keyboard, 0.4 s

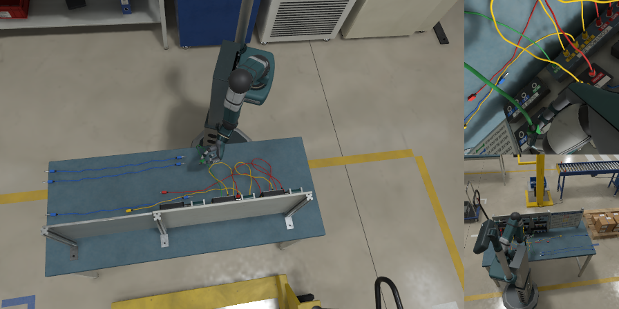R 41 1649 626, -86 22 -47, 50 59 -63, 2, tips 15 34 124, 16 58 125, 7 45 62. Base. Camera 2802, 10 92 37, 99 -11 0

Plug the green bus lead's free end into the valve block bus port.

> d1 s1 x2 B 57 -3 -5.3
